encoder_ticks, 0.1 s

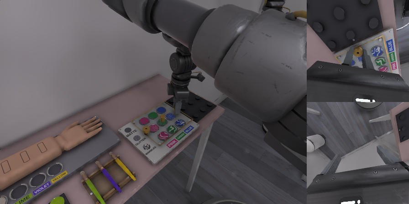R joints 120 36 -117 109 -75 20 159, 506 -279 229, 0 0 -100, 0 100 0, 110. L joints 101 15 -127 108 -55 0 -112, 471 148 38, 0 0 -100, -93 37 0, 25. Torso joints 720. Base. Camera 20 497 521, 69 -37 -63, -45 -89 2
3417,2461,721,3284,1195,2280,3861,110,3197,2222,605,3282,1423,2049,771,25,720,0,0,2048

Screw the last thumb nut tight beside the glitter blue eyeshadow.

3416,2462,721,3284,1196,2279,3860,110,3206,2213,586,3284,1442,2051,443,17,721,0,0,2048
